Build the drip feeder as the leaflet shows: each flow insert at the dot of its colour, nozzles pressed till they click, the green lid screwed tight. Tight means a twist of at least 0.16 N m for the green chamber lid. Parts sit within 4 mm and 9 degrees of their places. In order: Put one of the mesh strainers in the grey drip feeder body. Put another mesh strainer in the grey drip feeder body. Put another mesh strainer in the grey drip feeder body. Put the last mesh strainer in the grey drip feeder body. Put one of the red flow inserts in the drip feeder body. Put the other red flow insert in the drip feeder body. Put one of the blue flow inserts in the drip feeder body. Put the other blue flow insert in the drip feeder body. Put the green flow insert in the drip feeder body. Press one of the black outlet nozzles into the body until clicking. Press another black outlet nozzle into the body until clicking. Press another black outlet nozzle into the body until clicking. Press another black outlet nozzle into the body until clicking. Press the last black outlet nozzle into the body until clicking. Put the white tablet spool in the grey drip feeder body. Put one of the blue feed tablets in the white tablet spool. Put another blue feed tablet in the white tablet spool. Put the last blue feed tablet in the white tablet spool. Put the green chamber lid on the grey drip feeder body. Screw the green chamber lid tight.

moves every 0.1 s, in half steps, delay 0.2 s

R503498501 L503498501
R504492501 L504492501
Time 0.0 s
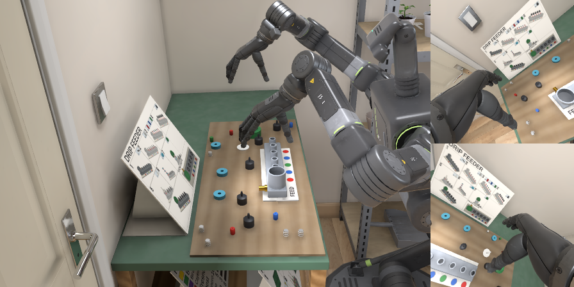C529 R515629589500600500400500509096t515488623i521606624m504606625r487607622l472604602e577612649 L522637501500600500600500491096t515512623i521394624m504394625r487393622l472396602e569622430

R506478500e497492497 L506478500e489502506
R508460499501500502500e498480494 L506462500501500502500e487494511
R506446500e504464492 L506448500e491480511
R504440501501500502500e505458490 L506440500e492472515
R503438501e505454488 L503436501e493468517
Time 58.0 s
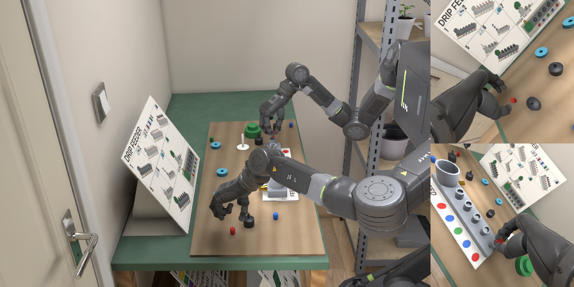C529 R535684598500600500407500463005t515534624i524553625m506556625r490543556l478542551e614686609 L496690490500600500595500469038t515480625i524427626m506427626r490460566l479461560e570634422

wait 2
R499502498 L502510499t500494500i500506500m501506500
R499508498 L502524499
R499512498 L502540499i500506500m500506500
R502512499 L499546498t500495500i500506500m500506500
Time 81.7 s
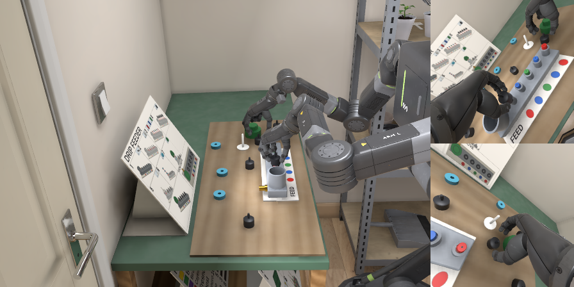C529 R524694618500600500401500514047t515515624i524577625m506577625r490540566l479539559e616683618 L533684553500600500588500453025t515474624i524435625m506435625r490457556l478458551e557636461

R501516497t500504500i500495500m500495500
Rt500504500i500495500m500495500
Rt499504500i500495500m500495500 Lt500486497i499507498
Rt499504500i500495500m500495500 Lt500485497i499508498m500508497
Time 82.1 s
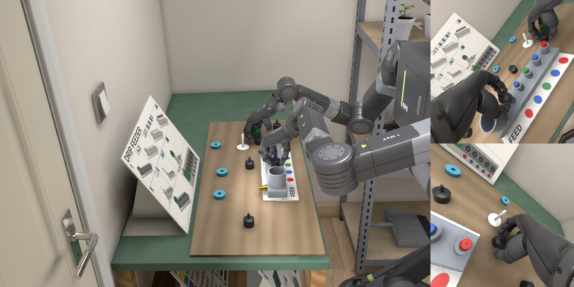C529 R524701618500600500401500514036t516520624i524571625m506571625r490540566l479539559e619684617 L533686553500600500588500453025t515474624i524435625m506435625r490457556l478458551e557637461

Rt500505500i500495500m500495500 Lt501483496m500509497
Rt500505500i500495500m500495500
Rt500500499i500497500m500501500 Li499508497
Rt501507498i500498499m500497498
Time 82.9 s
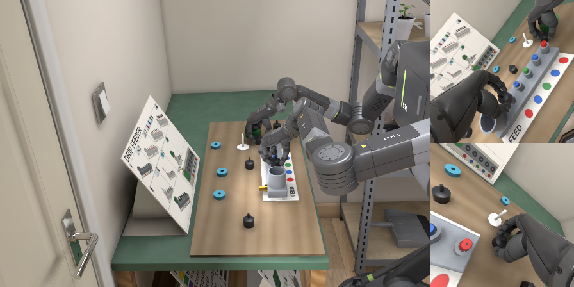C529 R524701618500600500401500514025t515525624i524564625m506565625r490540565l479539559e619684617 L533686553500600500588500453024t515474624i524436625m506435625r490457556l478458551e557637461

Rt501516496r500500497 L501530497t503465486i498517494m500517492r500500499
Rr500500497l500500498 L501538497t504463484i498519493m500519491
Rr500500497l500500498 L501536496i498518493
L501530496t504462483i497517494
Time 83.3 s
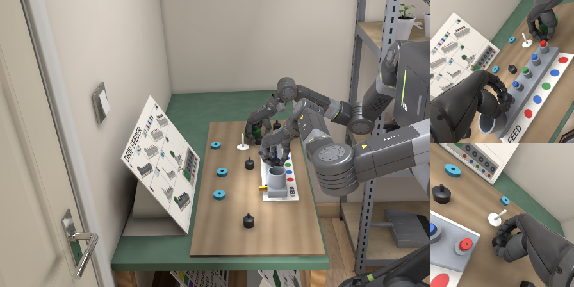C529 R524701618500600500401500514023t515526624i524564625m506565625r490540561l479540555e619684617 L533687553500600501588501453022t515473624i523436625m505436625r490457557l478458551e558638461

Rr500501498l500501498 L503524495m500518493
L503516495
L503502495
Rr499501499l500501499 L503496495
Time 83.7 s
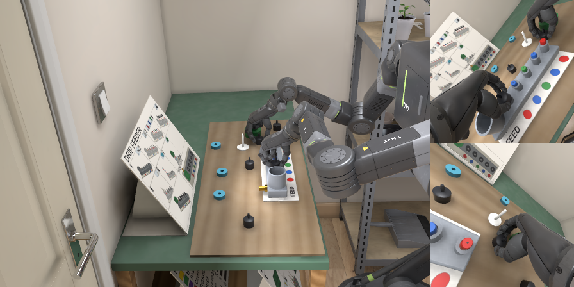C529 R525701618500600500401500514023t515526624i524564625m506565625r490541558l479540553e619684617 L533689553499600501588501453022t516474624i523438624m506437624r490457556l478458551e558639461

hold
hold
Rt502516496r500501499
hold
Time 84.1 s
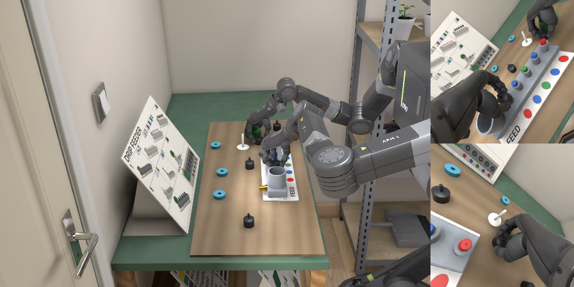C529 R524701618500600500401500514023t515526624i524564625m506565625r490542557l478541552e619684617 L533688553500600500588500453022t516474624i523437625m507436625r490457556l478458551e558639461

R501494497 Lt502470489i498514495m499515494
R501478497500498500500 L501498497499498498500t500490498i499505499m499505499
R503458497500496500500 L501498497499496498500t500501500i500499500m500499500
R505432490501488502500 Lt500501500
R508416474500478500500e472480517 Lt500501500i500498500m501498500
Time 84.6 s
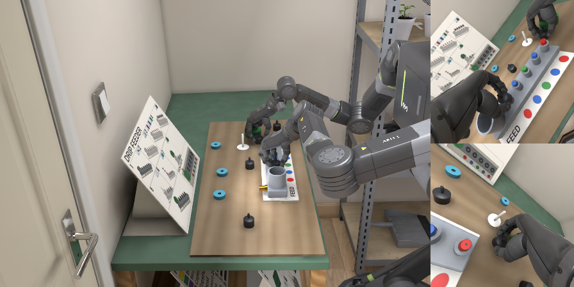C529 R524699618500600500401500513023t515526624i524564625m506565625r490542556l478541551e619684617 L533688553500600500589500454024t516475625i524436625m507436625r490457556l478458551e558639461

R517416448500470500500 L503496497t500501500i500498500m500498500
R526432424500468500500 L501490497t500505500i500494500m500495500r500501501l500501501
R534452405500468500500 L501472496t499509500i500487500m499489500r500501502l500501504
R535464399498468501500 L497452490501498502500t499512500i500485500m499486500r500502506l500501503
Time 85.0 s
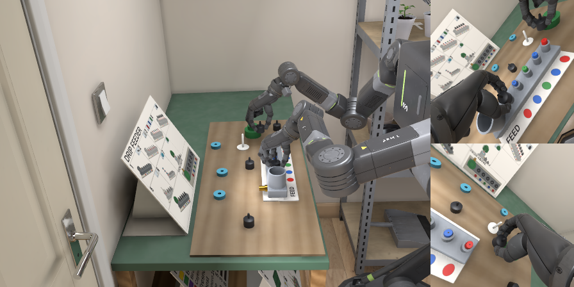C529 R526684612500600500400500498023t515526624i524564625m506565625r490542556l478541551e614681620 L533688553501600500589499455029t516477625i524433625m507432625r490457556l478458551e558639461

R535476399497470499500 L486444463501496502500t499508500i500490500r500501504l501501506e494466468
R532488410499474498500 L468454428500494500500m500495500r500503504e497466440
R523506436500480500500 L455476401500492500500r500502503l501501504e507478416
R511520463500488500500 L449500388500492500500r500501503l500500502e516494407
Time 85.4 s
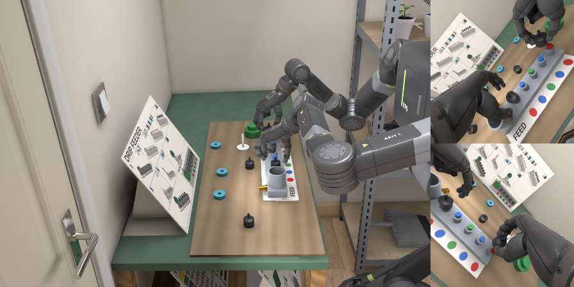C529 R533678593500600500402500478023t515526624i524564625m506565625r490542556l478541551e611681618 L531680549500600500590500456054t515488625i524419625m506419625r490459561l478460556e557635459

R504518486 L448512384500490500500l500500501e524500406
L449514386500490500500e530500410
L449514386500490500500r500499501e533496414
L450516384500492500500r500499501
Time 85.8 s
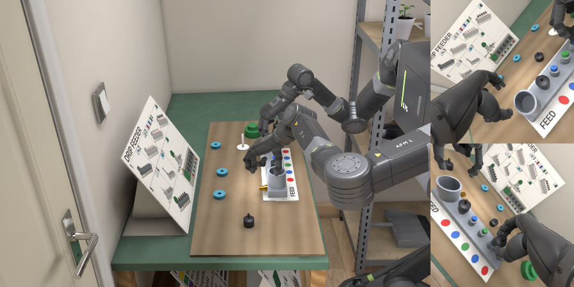C529 R535681587500600500404500471023t515526624i524564625m506565625r490542556l478541551e612683616 L521680528500600500592500462055t515489625i524418625m506418625r490461564l479461559e560632442

L451522388500492500500r500499501
L455526399500492500500
R502498499 L470532432500494500500r500500501
L484534463500496500500
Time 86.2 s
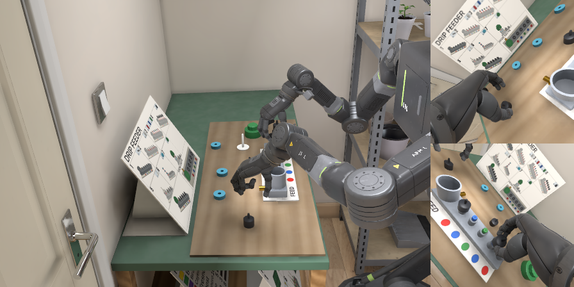C529 R535681587500600500404500471023t515526624i524564625m506565625r490542556l478541551e613683616 L511684506500600500594500467055t515489625i524418625m506418625r490460565l479461559e567632427

L496524489
L501510496
L502500499
hold
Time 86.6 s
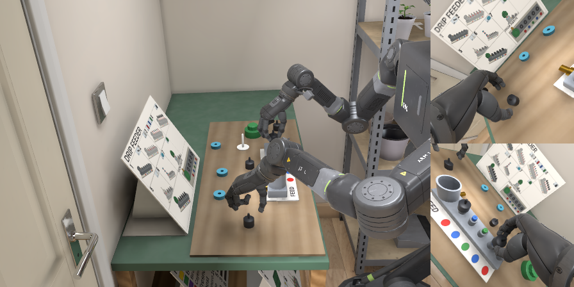C529 R535681587500600500404500471023t515526624i524564625m506565625r490542556l478541551e613683616 L508689499500600500595500469055t515489625i524418625m506418625r490460566l479461559e570635422

hold
hold
hold
R503498501 L503496501
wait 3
Re498504492
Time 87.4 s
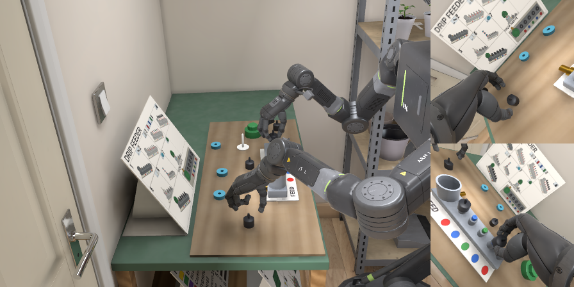C529 R535681587500600500404500471023t515526624i524564625m506565625r490542556l478541551e613683616 L508689499500600500595500469055t515489625i524418625m506418625r490460566l479461559e570635422

Re495514472
Re492522448
Re487526433 L502498499
Re486524429
Re488518443
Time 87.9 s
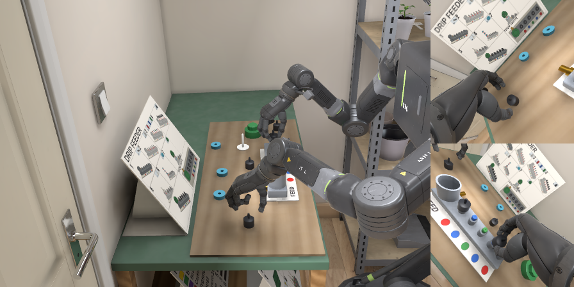C529 R535681587500600500404500471023t515526624i524564625m506565625r490542556l478541551e612685611 L508689499500600500595500469055t515489625i524418625m506418625r490460566l479461559e570635422

hold
hold
hold
R502506499 L500512500t500495500i500505500m500504500
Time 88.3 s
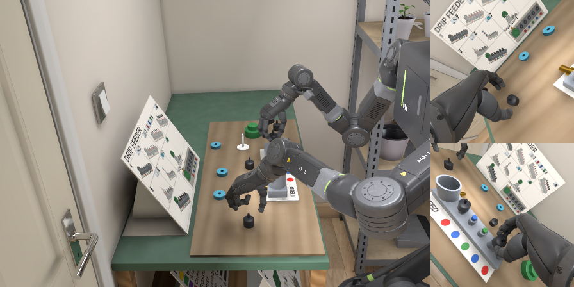C529 R535681587500600500404500471023t515526624i524564625m506565625r490542556l478541551e610688601 L508690499500600500595500469055t515489625i524418625m506418625r490460566l479461559e570635422

R501514497 L500526500m500505500
R501520497 L502542499t500495500i500505500m500505500
R502518499 L502544499t500496500i500505500m500505500
R502514499 L502542499t500496500i500505500m500505500e502514506
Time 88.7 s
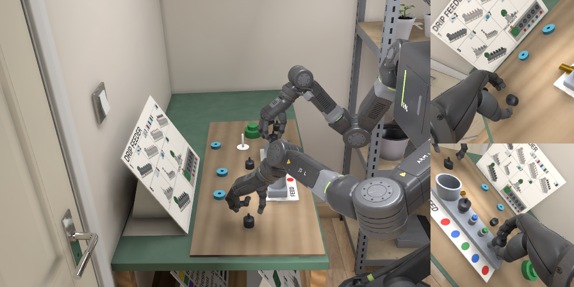C529 R535683587500600500404500471023t515526624i524564625m506565625r490542556l478541551e611689600 L508692499500600500595500469049t515485625i524422625m506421625r490460566l479461559e570636422

R502508499 L502530499t500496500i500505500m500505500
L500516500t500495500i500505500m500505500
R502502499 Lt500495500i500505500m500505500
Lt500495500i500505500m500505500
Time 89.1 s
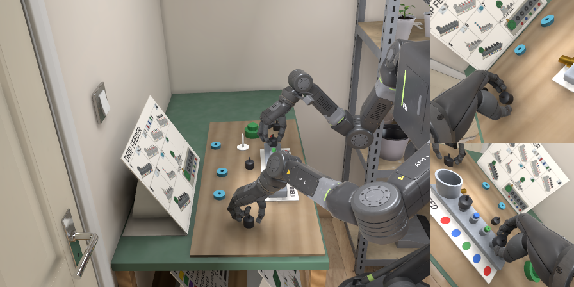C529 R535686587500600500404500471023t515526624i524564625m506565625r490542556l478541551e613689600 L508700499500600500595500469038t515481625i524428625m506427625r490460566l479461559e571639423

Lt500495500i500505500m500505500
Lt500495500i500505500m500505500
L502498499t500499500i500505500m500501500
Lt500493498i499502499m500503499r500500499
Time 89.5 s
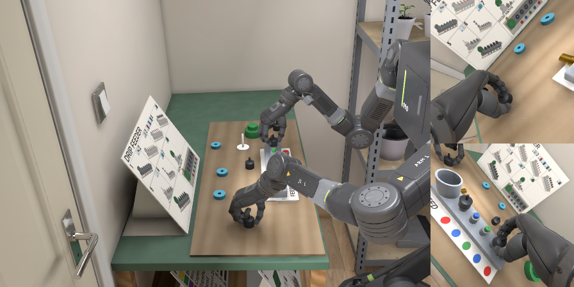C529 R535686587500600500404500471023t515526624i524564625m506565625r490542556l478541551e613690600 L508701499500600500595500469027t515475625i524434625m506433625r490460566l479461559e571640424

Lt501485496i499504498m500505497r500500497l500500498
Lt502480494i499506497m500508496l501500497
Rt503526492i497487495m499487495 Li499508498r500500497
R502502499t504536485i497481492m499482492 Lt501483495m499509497r500500497l501499498
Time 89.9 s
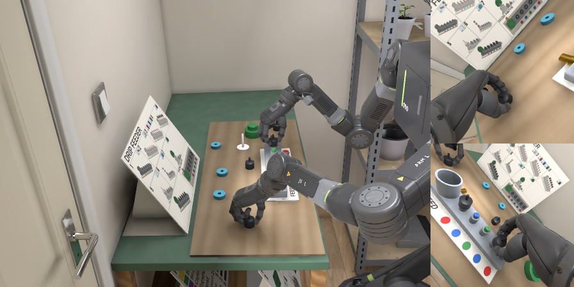C529 R535686587500600500404500471023t515526624i524564625m506565625r490542556l478541551e613690600 L508701499500600500595500469025t515474624i524435625m506434625r490460565l479461559e571640424

R502514499t504536485 Lr500500497l500500498
R503532501t505537484i497481493m500482492 Li498509498r500500497l500500498
R503540501
R503538501 Lr500500497l500499498
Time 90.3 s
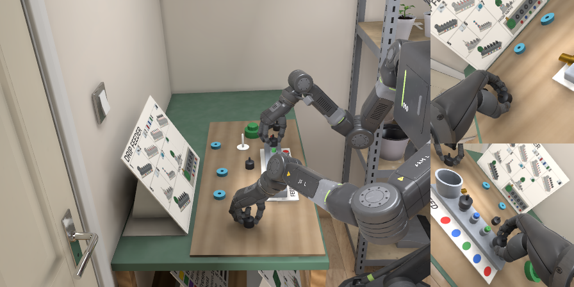C529 R535686587499600500404500471022t515526624i524562624m506564624r490542556l478541551e614690600 L508701499500600500595500469024t515473624i524435625m506434625r491460561l479460555e571640424

hold
R503524501
R503518501 Lr499499499l500499498
R503504501t503538483i498483494r500501499
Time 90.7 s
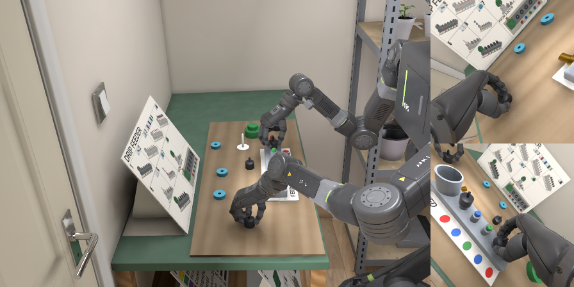C529 R535689587498600500404498471021t517526624i523562624m507564624r490542556l478541551e616690600 L508701499500600500595500469024t515473624i523435626m506434625r491460558l479459553e571640424

R503498501
R503498501 Lr500499499
hold
hold
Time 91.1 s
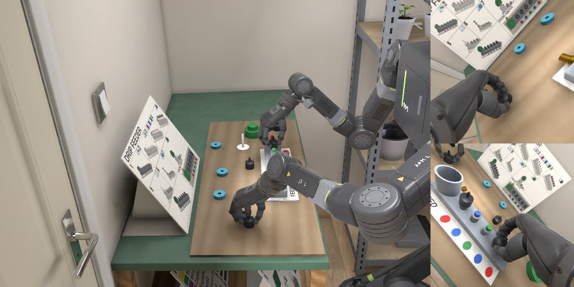C529 R535688587499600500404499471021t517527624i525562625m507564624r490543556l478541551e615690600 L508701499500600500595500469024t515473624i523435626m506434625r490459557l478458551e571640424

R502500499499496498500t501529489i497487495m499486495 L503476501r500498499
Rt500510498i499495499m500495499 L504452507
Rt500499500i500501500m500501500 L512428530500504500500
R503498501500498500500t500499500i500501500 L523422553500506500500
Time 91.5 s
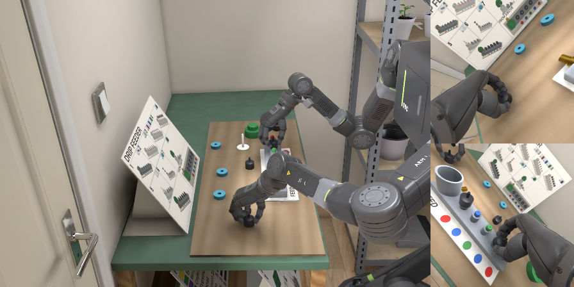C529 R535688587500600500405500470022t517526624i525562625m507564624r490543556l478541551e615690600 L508699499500600500595500469024t515473624i523435626m506434625r490458556l478458551e571639423

Rt500499500i500502500m500502500 L535430583500508500500
R503490501t500499500i500502500m500502500 L543444600500506500500e463480560
R503474501500502500500t499495500i500506500m500506500r500499501l500499501e482496495 L546454609500506500500e459484576
R502454508500506500500t498491500i500513500m500513500r500499502l500499504 L546456611498506501500e461484582
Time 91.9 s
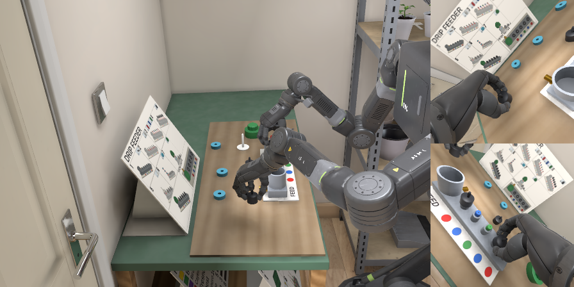C529 R535688587500600500405500469027t518524625i525565625m507566625r490543556l478541551e615690601 L513685511500600501594500466024t515473624i523435626m506434625r490457556l478458551e567635427

R509450535500516500500t498488500i499515500m500515501r500498506l500499503 L546458609500508500500e467486586
R514458571500526500500m499509501r500499504l501499506e497484543 L546458609500508500500
R519484599500532500500t499496500r500497504e528486560 L545456607500508500500
R521506605500532500500r500498503l501499504e542492554 L544458604500506500500
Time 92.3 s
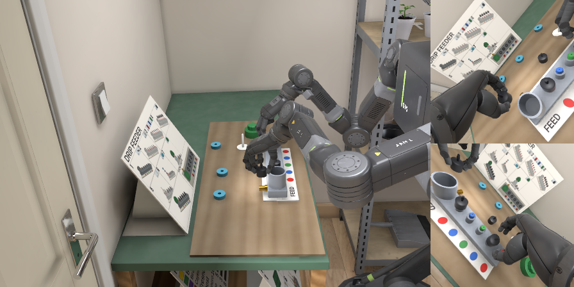C529 R535681591500600500403500475051t516514625i525579625m507580625r490541560l478540554e611689601 L521677532500600500592500461024t515473624i523435626m506434625r490457556l478458551e560632442

R517512572500522500500r500499503 L531472570500504500500
R507504529 L513488527
Rr500500502
R500496494r500501502 L499498492
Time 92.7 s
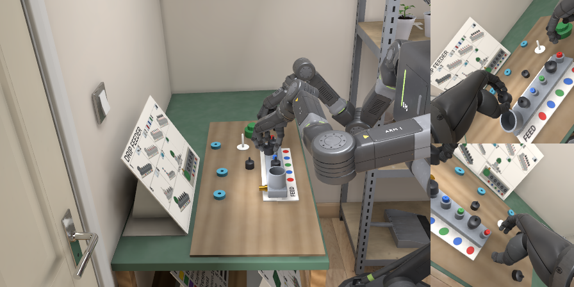C529 R539681608500600499400500493055t515512625i524581625m506582626r490539564l479539559e617687610 L528671550500600499591500458024t515473624i523435626m506434625r490457556l478458551e556628459

hold
hold
hold
R502498499
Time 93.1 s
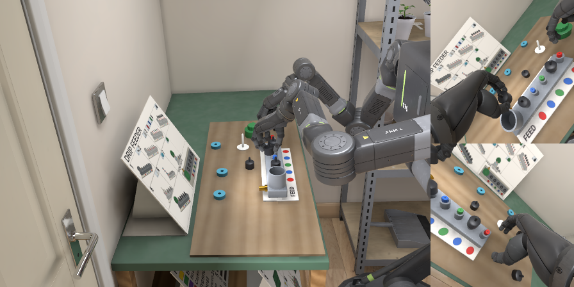C529 R538681608500600500400500493055t515512625i524581625m506582626r490540566l479539559e617687610 L528671549500600500591500458024t515473624i523435626m506434625r490457556l478458551e556628459

L501498497t500484496i499509497
R501498497
hold
R502498499
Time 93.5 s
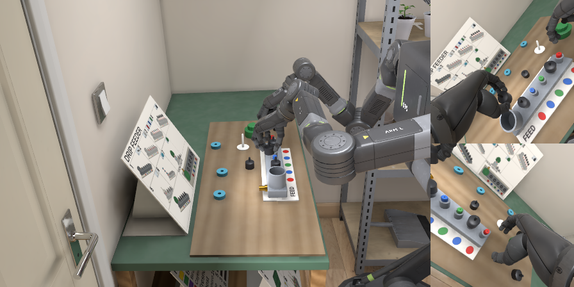C529 R538681608500600500400500493055t515512625i524581625m506582626r490540566l479539559e617687610 L528671549500600500591500458024t514473624i523436625m506434625r490457556l478458551e556628459

hold
R507502523500508500500 L511492522500502500500
R514512563500520500500 L528482560500504500500
R520522601500530500500 L537496583500506500500
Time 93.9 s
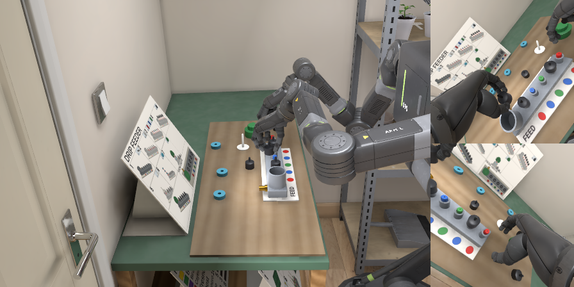C529 R538681608500600500400500493055t515512625i524581625m506582626r490540566l479539559e617687610 L528671549500600500591500458024t514474624i523436625m506434625r490457556l478458551e556628459

R523526617500534500500 L533534576501506502500t503483495
R522524615502534499500 L521564546501506502500
R522522606502532499500 L509564516e507530515
R517516591503528501500 L502542499502502499500
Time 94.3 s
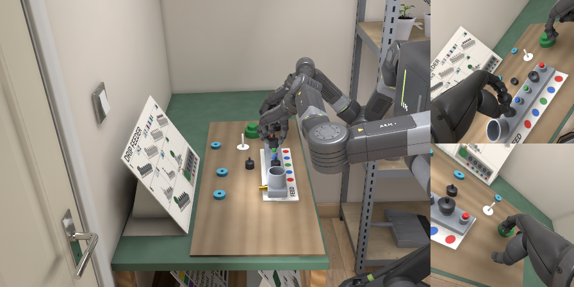C529 R542686627500600499401500512055t515512625i524581625m506582626r490540566l479539559e623687613 L533674564500600499589500455024t514474624i524436625m506434625r490457556l478458551e556629471

R513512567502522499500 L501518496
R509506541502514499500 L501504497
R506502519
hold
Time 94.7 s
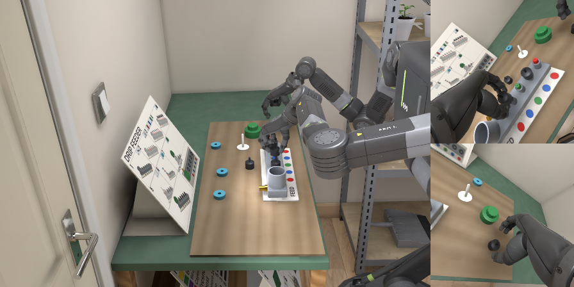C529 R545689644500600500404500529055t515512625i524581625m506582626r490540566l479539559e626686616 L534681565500600500589500454024t515474624i524436625m506435625r490457556l478458551e557634473

hold
hold
hold
hold
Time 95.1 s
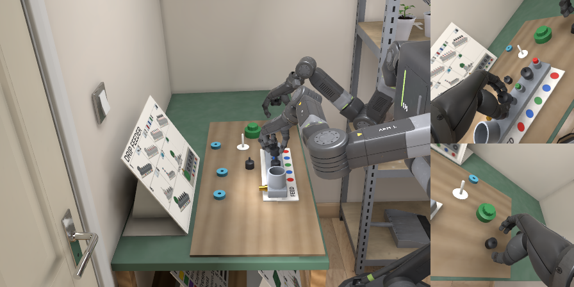C529 R545690645500600500405500531055t515512625i524581625m506582626r490540566l479539559e627686616 L534682565500600500589500454024t515474624i524436625m506435625r490457556l478458551e557634473

R498498494 L501498496
hold
hold
hold
R502510499t500503500i500497501m500497500 L500504500
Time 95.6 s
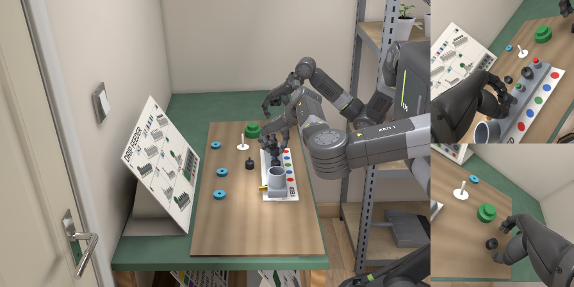C529 R545690645500600500405500531055t515512625i524581625m506582626r490540566l479539559e627686616 L534682564500600500589500454024t515474624i524436625m506435625r490457556l478458551e557634472

R502524499t500505500i500495501m500495500 L500512500
R501538497i500495500m500495500e512512479 L500518500
R499542498t500505500i500494500m500495500e514512477 L502516499
R501540497t500504500i500493500m500495500 L502512499
R502530499t500504500m500495500 L501508497
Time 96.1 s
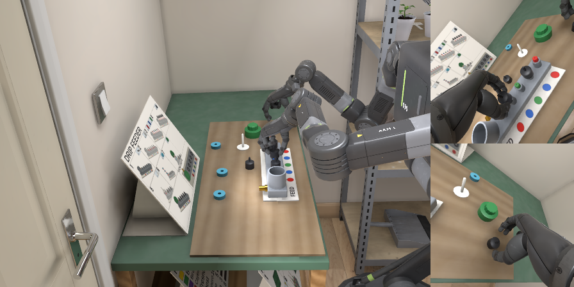C529 R545694645500600500405500531046t515516625i524577626m506577626r490540566l479539559e628687614 L534684564500600500589500454024t515474624i524436625m506435625r490457556l478458551e557635473

R501516497t500505500i500493500m500494500
Rt500505500i500493500m500494500
Rt500505500i500493500m500494500
Rt500505500i500493500m500494500
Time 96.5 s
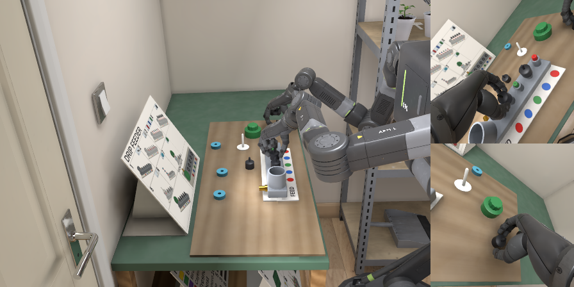C529 R545700645500600500405500531035t515520625i524570626m506571626r490540566l479539559e630689611 L534686565500600500589500454023t515473624i524436625m506434625r490457556l478458551e557636473

Rt500505500i500493500m500494500
R502498499t500504499i499497499m500498499
Rt500511497i499495498m500497498r500500498l500500499
Rt501518495i498493497m500494497r500500497l500500497
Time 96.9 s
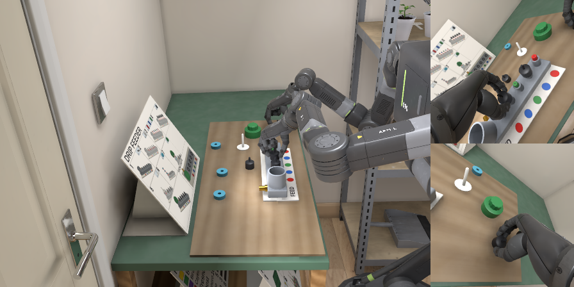C529 R545701645500600500405500531025t515523625i525562626m506565626r490540566l479539559e630689611 L534686565500600500589500454023t515473624i524436625m506434625r490457556l478458551e557636473

Rt502519495i498491497m500492497l501500497
Rt502519495i498490497m500491497r500500497 Lt502474491i498513495m500513495r500500501
Rr500500497l501501498 L501502497t504464485i497519493m500518492
Rl500500498 L501512497t504463485
